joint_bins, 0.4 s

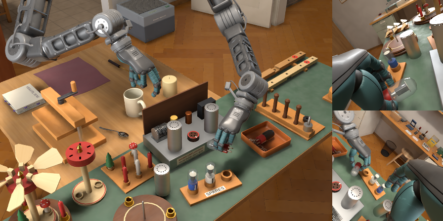R joints 31 28 -44 119 34 -81 19, 475 -41 1063, 2 1 -100, 79 61 2, 71, tips 15 4 125, 24 90 125, 6 90 126, -10 40 66. L joints 19 24 -22 71 71 -50 -51, 581 181 853, 6 -25 -97, -68 70 -22, 24, tips 14 -25 124, 24 -65 125, 6 -63 125, -10 -42 57. Torso joints 487. Base. Camera 1513 -232 1770, -77 19 -61, 27 96 -4

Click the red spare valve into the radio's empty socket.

128 128 128 128 128 128 128 146 128 139 128 128 121 128 128 122 127 128 128 127 128 133 142 143 148 99 180 26 128 128 128 128 128 128 128 128 128 128 128 128 128 128 128 128
